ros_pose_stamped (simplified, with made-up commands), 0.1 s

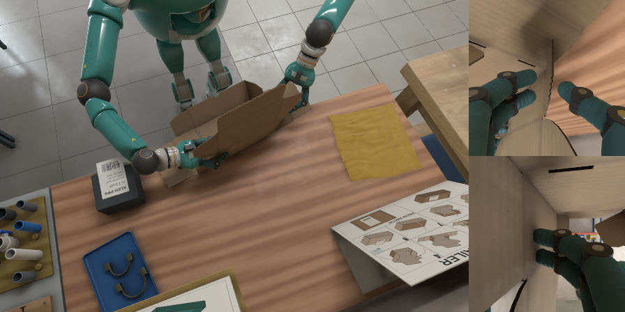R 656 -85 842, 2 92 -38, -100 1 -3, 0, tips 0 -20 143, 12 -6 141, -12 -6 142. L 600 154 858, 32 -42 -85, 79 61 0, 21, tips 0 20 145, 12 -18 147, -12 -19 147. Base. Camera 975 -185 1646, -33 14 -93, 38 93 1
right_pose: {position: {x: 0.6564, y: -0.0855, z: 0.8422}, orientation: {x: -0.592, y: 0.585, z: 0.380, w: 0.405}}
right_gripper: {position: 0.0000}
right_thumb: {thumb_x: 0.0000, thumb_y: -0.0196, thumb_z: 0.1435}
right_index: {index_x: 0.0115, index_y: -0.0055, index_z: 0.1412}
right_middle: {middle_x: -0.0115, middle_y: -0.0057, middle_z: 0.1416}
left_pose: {position: {x: 0.5998, y: 0.1543, z: 0.8584}, orientation: {x: 0.425, y: 0.863, z: -0.123, w: 0.244}}
left_gripper: {position: 0.0209}
left_thumb: {thumb_x: 0.0000, thumb_y: 0.0197, thumb_z: 0.1450}
left_index: {index_x: 0.0115, index_y: -0.0181, index_z: 0.1466}
left_middle: {middle_x: -0.0115, middle_y: -0.0186, middle_z: 0.1467}
base: {forward: 0.0000, left: 0.0000, turn_left: 0.000}

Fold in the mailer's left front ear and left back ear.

right_pose: {position: {x: 0.6532, y: -0.0854, z: 0.8250}, orientation: {x: -0.591, y: 0.593, z: 0.384, w: 0.390}}
right_thumb: {thumb_x: 0.0000, thumb_y: 0.0055, thumb_z: 0.1315}
right_index: {index_x: 0.0115, index_y: -0.0141, index_z: 0.1360}
right_middle: {middle_x: -0.0115, middle_y: -0.0174, middle_z: 0.1352}
left_pose: {position: {x: 0.6073, y: 0.1459, z: 0.8399}, orientation: {x: 0.422, y: 0.864, z: -0.124, w: 0.243}}
left_gripper: {position: 0.0220}
left_thumb: {thumb_x: 0.0000, thumb_y: 0.0203, thumb_z: 0.1452}
left_index: {index_x: 0.0115, index_y: -0.0185, index_z: 0.1468}
left_middle: {middle_x: -0.0115, middle_y: -0.0191, middle_z: 0.1469}
